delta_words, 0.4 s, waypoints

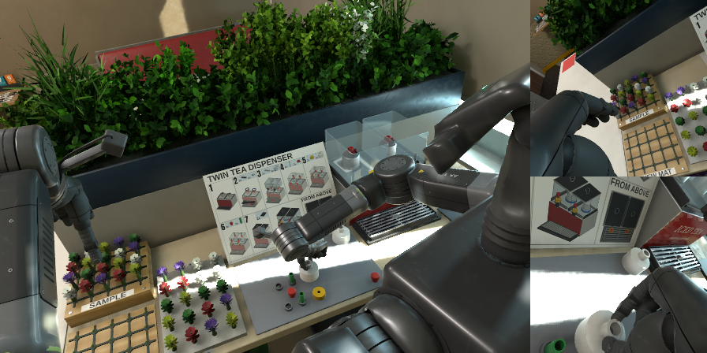R 24 789 694, 2 100 2, 50 -3 87, 7, tips 15 30 124, 15 61 125, 7 44 63, -10 42 56, -22 42 51. L -328 357 411, 0 100 0, 51 0 -86, 96, tips 15 12 123, 21 -106 124, 4 -106 125, -13 -107 122, -28 -104 102. Base. Camera 1670, -7 56 82, 99 13 0

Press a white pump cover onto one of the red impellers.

R right 18 up 90 away 31 ccw 9 close 7t503519494i504482492m500501499r500500500l500500500 L right 0 tipaway 0 B500500500
